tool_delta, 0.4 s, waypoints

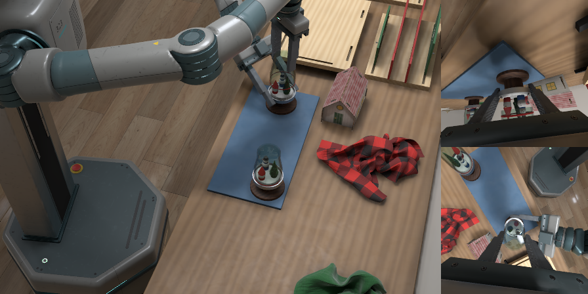R 134 1156 1298, 0 100 0, -55 -1 84, 57. L 136 1285 1294, 50 57 -65, 79 1 62, 77. Camera 1333, -2 76 65, 100 3 0

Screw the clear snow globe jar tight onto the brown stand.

R499500517500500500496 L500499500500500500496
